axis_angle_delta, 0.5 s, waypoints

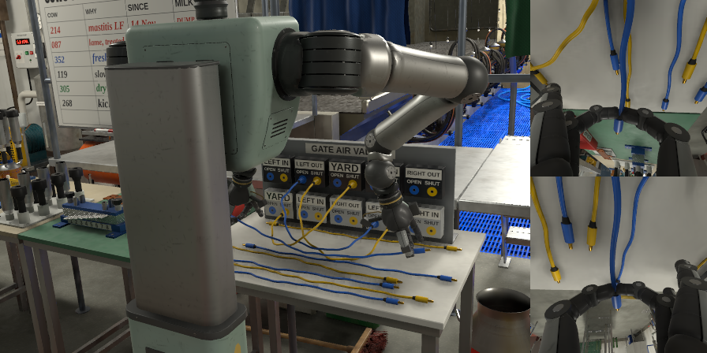R 475 -274 74, 17 -30 -94, 96 27 9, 0, tips 0 -14 129, 23 85 142, 0 4 131, -23 75 146. L 476 267 90, 18 31 -93, -97 22 -11, 0, tips 0 12 128, 23 -87 142, 0 -7 131, -23 -75 146. Base. Camera -842 -633 668, 83 49 -27, 50 -87 -6

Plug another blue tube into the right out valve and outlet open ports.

right position: -0.9 -0.1 6.3; rotation: 0.10 0.01 0.99 20.7; gripper: 0.0; thumb: 0.0 1.4 -0.8; index: 0.0 -0.9 0.4; middle: 0.0 -2.1 -1.5; ring: 0.0 0.1 0.0
left position: -0.7 -5.4 6.5; rotation: -0.04 -0.04 -1.00 20.6; gripper: 0.0; thumb: 0.0 -2.2 -1.7; index: 0.0 -0.2 -0.1; middle: 0.0 3.4 -3.3; ring: 0.0 -0.2 -0.1
base: 0.0 0.0 0.0
